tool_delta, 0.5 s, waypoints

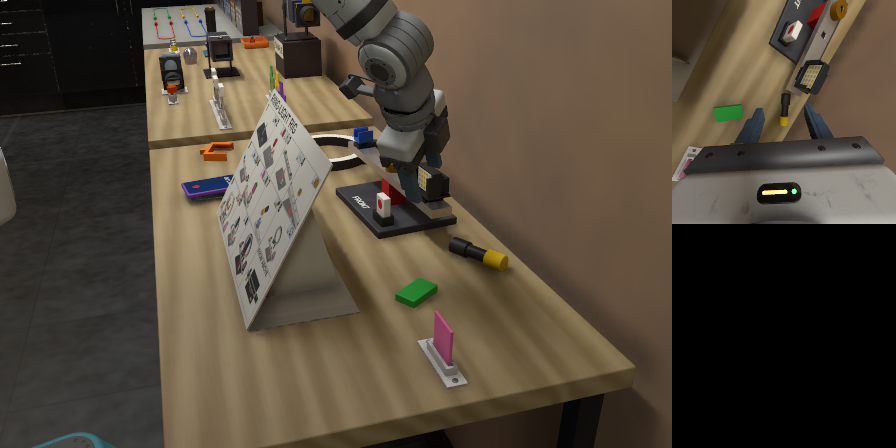R 117 351 861, 23 88 42, 50 -48 73, 57. Base. Camera 1220, -1 44 90, 100 2 0

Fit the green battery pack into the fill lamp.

R474465505485507542500 B500500500
